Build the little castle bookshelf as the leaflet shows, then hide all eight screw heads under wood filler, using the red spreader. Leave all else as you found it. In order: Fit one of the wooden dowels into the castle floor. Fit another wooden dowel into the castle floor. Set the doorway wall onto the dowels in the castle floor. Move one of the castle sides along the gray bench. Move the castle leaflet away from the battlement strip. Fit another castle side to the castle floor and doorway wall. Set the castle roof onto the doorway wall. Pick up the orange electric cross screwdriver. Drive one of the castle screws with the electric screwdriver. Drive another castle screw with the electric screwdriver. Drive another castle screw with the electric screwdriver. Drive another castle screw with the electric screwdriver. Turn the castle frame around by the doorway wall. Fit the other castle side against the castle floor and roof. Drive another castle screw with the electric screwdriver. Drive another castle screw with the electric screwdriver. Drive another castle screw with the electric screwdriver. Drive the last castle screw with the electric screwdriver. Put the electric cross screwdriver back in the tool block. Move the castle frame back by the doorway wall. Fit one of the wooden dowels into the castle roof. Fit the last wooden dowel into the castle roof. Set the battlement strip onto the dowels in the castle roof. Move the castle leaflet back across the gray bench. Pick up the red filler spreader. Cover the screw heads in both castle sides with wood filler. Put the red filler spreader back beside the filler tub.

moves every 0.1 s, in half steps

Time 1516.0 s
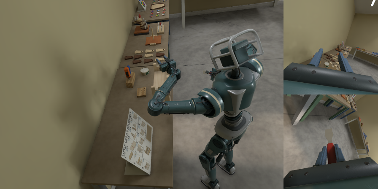C543 R613813630493552585521418553025e675739595 L496702560459494591591499541050e480711446

B500501499
hold
hold
hold
hold
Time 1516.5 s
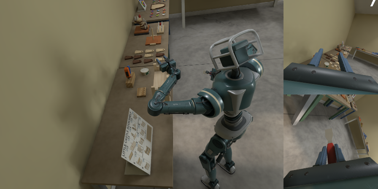C543 R613813630493552585521418553025e675739595 L496702560459494591591499541050e480711446

hold
R498502498499498504500
R495504495498496511500
R490508490495492521500
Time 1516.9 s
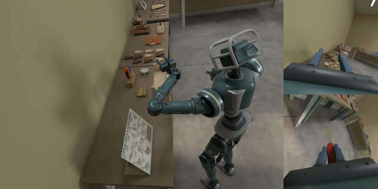C543 R612813629489553584524419554025e676739594 L496702560459494591591499541050e480711446

R487512486493490530500
R485512484492488534500
R483512485492488536500
R481510483490488536500
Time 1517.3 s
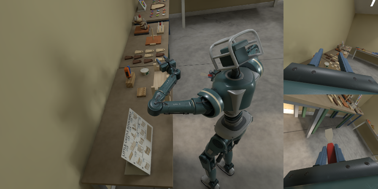C543 R609816626469552579538431561025e682739591 L496702560459494591591499541050e480711446

R479508483492486536500
R479506481492486536500
R478506479492488536500
R476504480490488536500
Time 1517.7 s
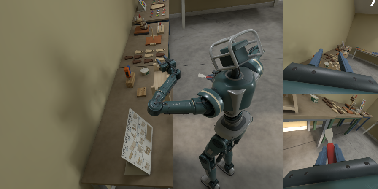C543 R604817621448546572549447569025e686740588 L496702560459494591591499541050e480711446

R476504478490486536500
R474502476488486535500
R471502474487484533500
R469500473487484533500
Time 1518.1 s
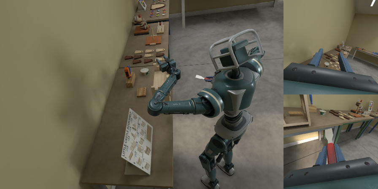C543 R599818616430537561551466579025e687742587 L496702560459494591591499541050e480711446

R471500471485484531500
R470498469480482528500e490506504
R468498467478480526500
R466496465477478522500
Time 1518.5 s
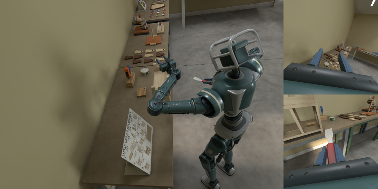C543 R592818610416529546545488589025e686744588 L496702560459494591591499541050e480710446

R465498463477476518500
R465496463474476517500
R467494463474476517500
R467492461474474517500
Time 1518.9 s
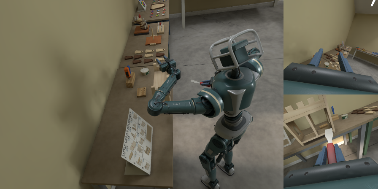C543 R585817602407525526529509595025e684745589 L496702560459494591591499541050e480710446

R465492459474474517500
R462490458474474513500
R462490454473476509500
R461488450472476505500e463492521
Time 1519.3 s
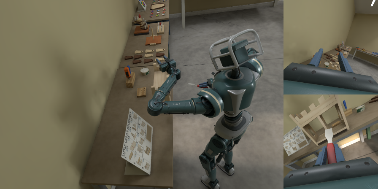C543 R577815592402520504510530595025e678746591 L496702560459494591591499541050e480710446

R459486448472474501500e465492518
R456484447473472495500e470492515
R456484447474474488500
R458484444473474486500
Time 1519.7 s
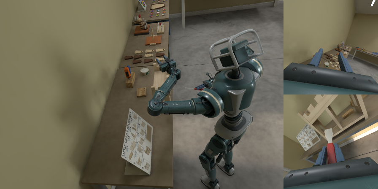C543 R568812581405523481494548588025e671744595 L496702560459494591591499541050e480711446

R456482445473474484500e450482519
R456482445475474484500
R456480445477476482500
R454478445480480479500
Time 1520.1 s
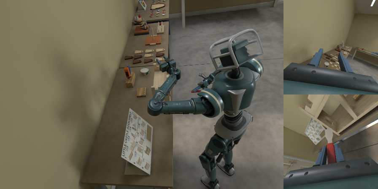C543 R558808569413529460487564576025e658739600 L496702560459494591591499541050e480710446

R452478443482484475500
R448476442487492470500
R444474443492500465500
R443474441496502462500
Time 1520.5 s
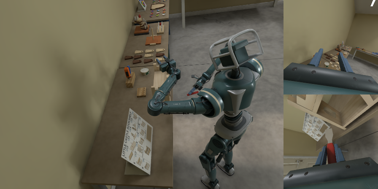C543 R546803557424544453500572569025e642729601 L496702560459494591591499541050e480710446

R442476443496504462500
R438474444496508462500
R436474446498514464500
R436474448501520469500
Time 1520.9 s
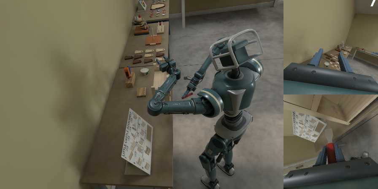C543 R533797545435563457525571566025e622717598 L496702560459494591591499541050e480710446

R439476454502526475500e468550493
R443480463503530481500e466562492
R442480471506534485500e454546479
R443480473508538486500e438530470
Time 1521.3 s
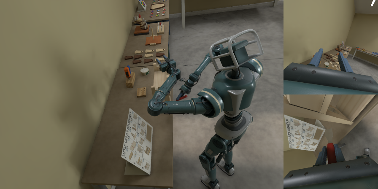C543 R520793537436573474549564560025e613727594 L496702560459494591591499541050e480711446

R443480473506538489500e431510463
R447484475505538493500
R448482480502536500500
R451484484501538504500
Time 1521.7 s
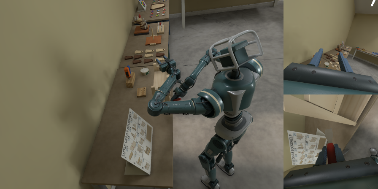C543 R509789532435576494566560545025e599730586 L496702560459494591591499541050e480711446

R455486485499538508500
R457486487498538513500e459518460
R460486491498536514500e463514462
R462486492499536516500
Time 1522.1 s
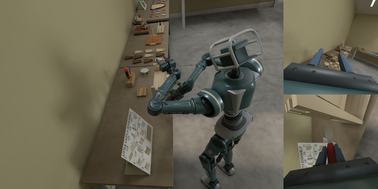C543 R500786530429569513570567526025e590734577 L496702560459494591591499541050e480710446

R464488494497534517500
R465486498497534517500
R467486499497534517500
R469486499499534516500
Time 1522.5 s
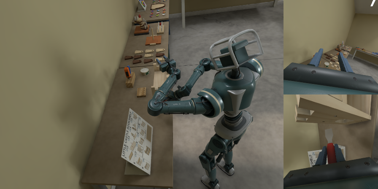C543 R492783529426561530565576506025e583739569 L496702560459494591591499541050e480711446

R474486500498532514500e472506456
R480490501498524513500
R488494502499516508500
R494498501
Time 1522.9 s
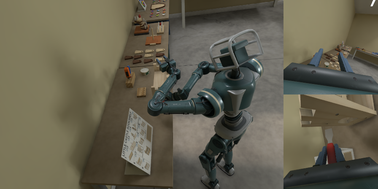C543 R489781529428555542559581496025e579740561 L496702560459494591591499541050e480711446

hold
hold
hold
R498500513
R494502525500502500500
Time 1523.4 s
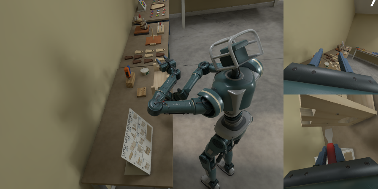C543 R488781530428555542559581496025e579740561 L496702560459494591591499541050e480711446

R498500527
R505496517
R512492510
R515490504
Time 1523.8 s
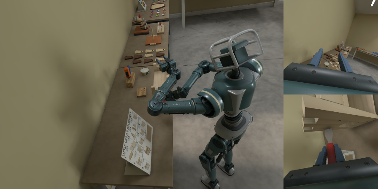C543 R489781534428555542559581496025e580740564 L496702560459494591591499541050e480711446

R514490502
R515490504
R515490504
R516488501
